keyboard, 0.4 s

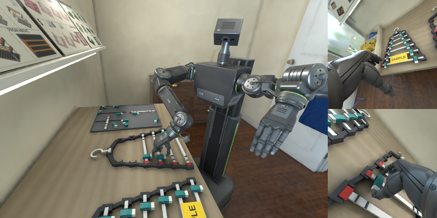R 3 494 542, -2 100 1, -98 -2 -21, 35, tips 13 6 105, 12 72 106, 5 36 62, -8 34 55, -18 33 50. L 288 254 341, 0 100 0, 79 0 62, 81, tips 13 10 103, 18 -89 104, 3 -90 105, -11 -90 102, -24 -88 86. Base. Camera 523, 2 42 91, 100 -4 0

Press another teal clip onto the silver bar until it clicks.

R> a2 r13 s1 j2
